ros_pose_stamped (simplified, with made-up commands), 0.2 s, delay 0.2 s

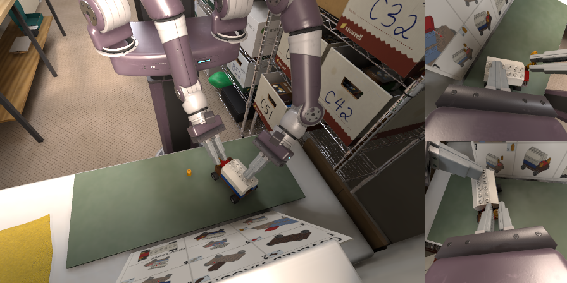R 444 37 107, 70 23 -68, 32 -95 0, 15. L 523 99 120, 23 -66 -71, -95 -33 0, 0. Base. Camera 772 -114 645, -58 22 -79, 30 95 5
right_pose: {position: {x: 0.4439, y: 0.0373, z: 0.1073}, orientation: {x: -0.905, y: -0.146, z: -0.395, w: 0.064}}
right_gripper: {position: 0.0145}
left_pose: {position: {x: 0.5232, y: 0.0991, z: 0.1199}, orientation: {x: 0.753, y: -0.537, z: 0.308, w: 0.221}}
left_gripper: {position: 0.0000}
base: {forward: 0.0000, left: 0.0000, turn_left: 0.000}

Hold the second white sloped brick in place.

right_pose: {position: {x: 0.4445, y: 0.0382, z: 0.1006}, orientation: {x: -0.904, y: -0.149, z: -0.395, w: 0.068}}
right_gripper: {position: 0.0000}
left_pose: {position: {x: 0.5230, y: 0.0983, z: 0.1170}, orientation: {x: 0.754, y: -0.537, z: 0.306, w: 0.220}}
base: {forward: 0.0000, left: -0.0001, turn_left: 0.000}
